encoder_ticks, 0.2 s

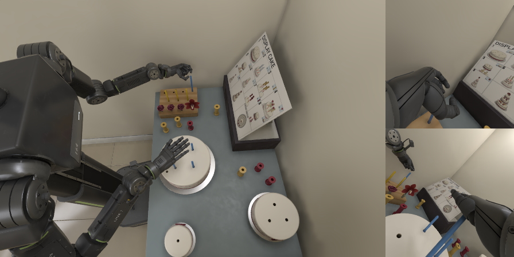R joints -16 31 -33 128 -13 -29 29, 382 -56 220, 48 28 -83, 72 42 56, 24, tips 47 87 62, 22 121 81, 4 126 89, -15 122 82, -33 103 71. L joints -5 19 14 93 37 -25 54, 544 370 197, 71 -52 -47, -59 -81 0, 13, tips 14 -21 90, 14 -58 92, 6 -36 62, -8 -34 55, -18 -32 50. Torso joints 855. Base. Camera 446 -340 953, 4 46 -89, 97 -23 -7
1862,2401,1669,3506,1905,1723,2381,24,47,87,62,22,121,81,4,126,89,-15,122,82,-33,103,71,1988,2266,2202,3106,2464,1764,2668,13,14,-21,90,14,-58,92,6,-36,62,-8,-34,55,-18,-32,50,855,0,0,2048

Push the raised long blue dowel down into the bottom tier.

1862,2401,1669,3506,1905,1723,2381,23,47,87,62,22,121,81,4,127,87,-15,121,82,-33,103,72,2013,2258,2215,3056,2450,1786,2667,13,14,-21,90,14,-58,91,6,-36,62,-8,-34,55,-18,-33,50,855,0,0,2048
